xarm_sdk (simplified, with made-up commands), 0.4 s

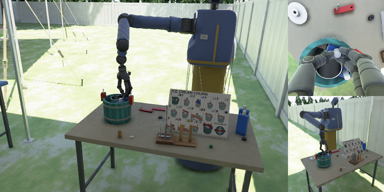R 772 -537 197, 0 9 -100, 35 93 8, 7, tips 0 -16 176, 15 18 178, -15 11 178. Base. Camera 2351 190 822, -88 -32 -35, -34 94 1
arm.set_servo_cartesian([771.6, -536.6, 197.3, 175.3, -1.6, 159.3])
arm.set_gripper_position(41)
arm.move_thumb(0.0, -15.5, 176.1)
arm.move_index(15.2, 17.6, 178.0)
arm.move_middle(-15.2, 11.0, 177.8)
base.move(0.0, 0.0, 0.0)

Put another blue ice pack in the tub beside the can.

arm.set_servo_cartesian([771.9, -536.6, 194.5, 175.3, -1.7, 159.3])
arm.set_gripper_position(89)
arm.move_thumb(0.0, -20.5, 176.2)
arm.move_index(15.2, 22.3, 177.9)
arm.move_middle(-15.2, 16.0, 177.6)
